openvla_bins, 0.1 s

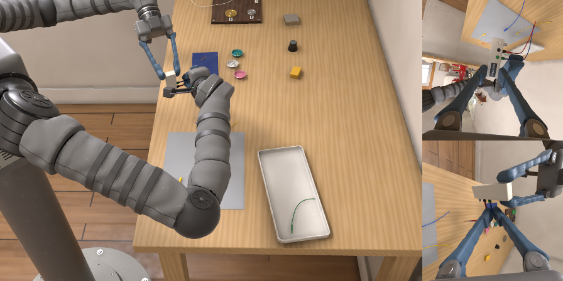R -62 -171 1396, -28 -26 92, -21 -92 -32, 2. L -116 -189 1363, 32 92 -21, 94 -28 20, 26. Camera 1872, -5 -68 -73

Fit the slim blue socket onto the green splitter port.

127 128 128 128 128 128 0 128 128 128 128 128 128 1
